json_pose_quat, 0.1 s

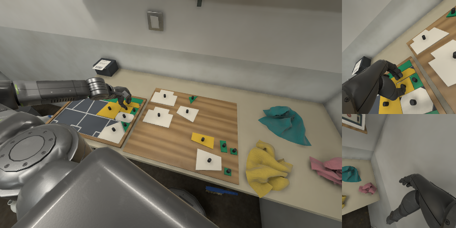R 348 -464 623, 0 0 -100, 87 -50 0, 96, tips 15 -12 123, 21 106 124, 4 106 125, -13 107 122, -28 104 102. L 328 510 67, 1 1 -100, -94 -35 -2, 26, tips 15 -27 124, 24 -67 125, 7 -67 125, -10 -40 65, -22 -40 58. Base. Head 33 52. Camera 54 41 601, 51 34 -79, 55 -84 0
{"right": {"position": [0.348, -0.464, 0.623], "rotation": [0.001, 0.866, 0.500, 0.002], "gripper": 0.096, "thumb": [0.015, -0.012, 0.123], "index": [0.021, 0.106, 0.124], "middle": [0.004, 0.106, 0.125], "ring": [-0.013, 0.107, 0.122], "little": [-0.028, 0.104, 0.102]}, "left": {"position": [0.328, 0.510, 0.067], "rotation": [0.007, -0.821, 0.571, -0.004], "gripper": 0.026, "thumb": [0.015, -0.027, 0.124], "index": [0.024, -0.067, 0.125], "middle": [0.007, -0.067, 0.125], "ring": [-0.010, -0.040, 0.065], "little": [-0.022, -0.040, 0.058]}, "base": [0.000, 0.000, 0.000], "head": [0.577, 0.908]}

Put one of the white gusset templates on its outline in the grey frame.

{"left": {"position": [0.364, 0.448, 0.067], "rotation": [0.002, -0.769, 0.640, -0.003], "thumb": [0.015, -0.026, 0.124], "middle": [0.007, -0.068, 0.125], "ring": [-0.010, -0.040, 0.066], "little": [-0.022, -0.040, 0.059]}}
